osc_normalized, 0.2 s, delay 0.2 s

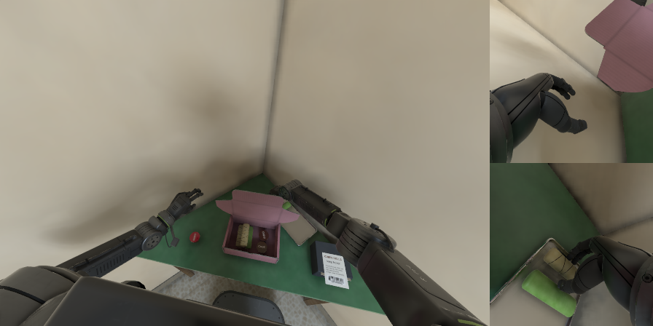R 576 -65 29, -4 -21 -98, 71 68 -18, 38, tips 12 14 104, 20 65 105, 5 65 105, -9 34 55, -18 33 50. L 431 272 181, 74 -23 -64, -53 39 -75, 50, tips 13 -8 104, 20 -70 105, 6 -71 105, -8 -34 55, -18 -33 50. Base. Camera 131 17 770, 67 13 -74, 19 -98 0

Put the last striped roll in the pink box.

[0.003, 0.001, 0.003, 0.000, 0.000, 0.000, 0.05, 0.000, 0.000, 0.000, 0.000, 0.000, 0.000, 0.000, 0.000, 0.000, 0.000, 0.000, 0.000, 0.000, 0.000, 0.000, 0.000, 0.000, 0.000, 0.000, 0.000, 0.000, -0.25, 0.000, 0.000, 0.000, 0.000, 0.000, 0.000, 0.000, 0.000, 0.000, 0.000, 0.000, 0.000, 0.000, 0.000, 0.000, 0.000, 0.000, 0.000]
